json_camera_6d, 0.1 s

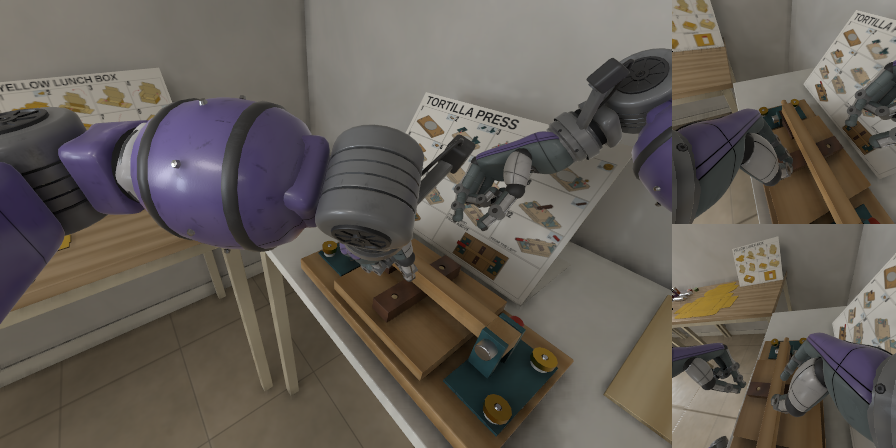R 189 -10 424, -48 88 2, -49 -28 83, 13, tips 15 27 124, 15 67 126, 6 44 74, -10 40 66. L 91 61 409, 54 65 54, 47 29 -83, 0, tips 14 -39 123, 19 -49 125, 7 -44 68, -10 -41 61. Base. Camera 444, 0 -81 -59
{"right": {"position": [0.189, -0.010, 0.424], "rotation": [-0.732, -0.384, -0.563, -0.487, -0.284, 0.826], "gripper": 0.013, "thumb": [0.015, 0.027, 0.124], "index": [0.015, 0.067, 0.126], "middle": [0.006, 0.044, 0.074], "ring": [-0.010, 0.040, 0.066]}, "left": {"position": [0.091, 0.061, 0.409], "rotation": [0.693, -0.706, 0.146, 0.472, 0.292, -0.832], "gripper": 0.000, "thumb": [0.014, -0.039, 0.123], "index": [0.019, -0.049, 0.125], "middle": [0.007, -0.044, 0.068], "ring": [-0.010, -0.041, 0.061]}, "base": [0.000, 0.000, 0.000]}

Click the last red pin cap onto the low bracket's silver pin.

{"right": {"position": [0.190, -0.010, 0.424], "rotation": [-0.731, -0.384, -0.564, -0.488, -0.284, 0.826], "gripper": 0.013, "thumb": [0.015, 0.027, 0.124], "index": [0.015, 0.067, 0.125], "middle": [0.006, 0.044, 0.075], "ring": [-0.010, 0.040, 0.065]}, "left": {"position": [0.092, 0.062, 0.409], "rotation": [0.694, -0.705, 0.146, 0.472, 0.292, -0.832], "gripper": 0.000, "thumb": [0.014, -0.042, 0.122], "index": [0.018, -0.051, 0.125], "middle": [0.006, -0.044, 0.069], "ring": [-0.010, -0.041, 0.061]}, "base": [0.020, 0.033, -0.023]}
